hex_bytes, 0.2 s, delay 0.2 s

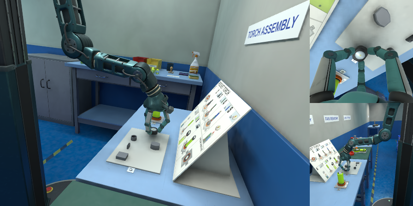R 27 324 635, 0 100 0, -100 0 -7, 36, tips 0 -27 152, 22 13 151, -23 13 151. Base. Camera 361, 3 31 95, 99 -11 0

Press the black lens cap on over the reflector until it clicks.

7247C0738806807666DAB800800800800800800800800800800800800
